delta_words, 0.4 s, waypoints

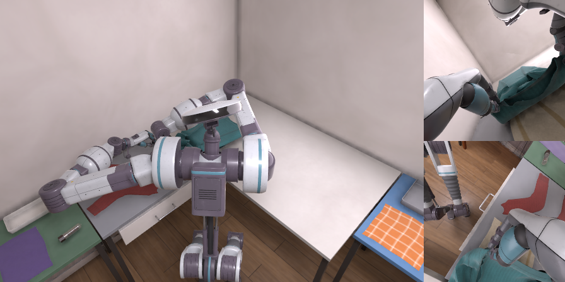R -274 1183 1154, 43 81 39, -60 58 -55, 0, tips 19 41 152, 30 56 153, 6 58 153. L -425 1186 1328, 42 81 40, -60 58 -55, 0, tips 21 -51 154, 30 -67 156, 6 -62 155. Base. Camera 1292, -3 66 75, 100 5 0

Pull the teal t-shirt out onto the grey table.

R left 25 down 41 near 23 tipaway 1t504508498i500496499m500498499 L left 25 down 42 near 22 tipright 1 open 1t501483495i499511496m500506496 B500500500
